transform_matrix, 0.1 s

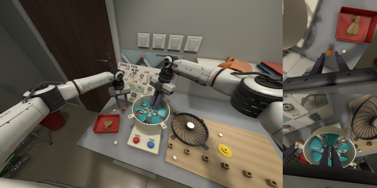R 526 7 152, -26 20 -94, -60 -80 0, 11. L 578 232 57, 0 0 -100, -46 89 0, 44. Base. Head 10 42. Camera 152 15 586, 73 13 -67, 18 -98 0
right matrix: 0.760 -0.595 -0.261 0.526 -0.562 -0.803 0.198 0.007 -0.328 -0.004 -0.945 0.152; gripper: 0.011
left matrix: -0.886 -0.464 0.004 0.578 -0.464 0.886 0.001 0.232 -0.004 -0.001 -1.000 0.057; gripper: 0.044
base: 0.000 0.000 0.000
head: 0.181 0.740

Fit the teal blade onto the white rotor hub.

right matrix: 0.760 -0.596 -0.261 0.526 -0.562 -0.803 0.197 0.008 -0.327 -0.003 -0.945 0.150; gripper: 0.026
left matrix: -0.885 -0.465 0.004 0.579 -0.465 0.885 0.000 0.233 -0.004 -0.001 -1.000 0.056
head: 0.183 0.739
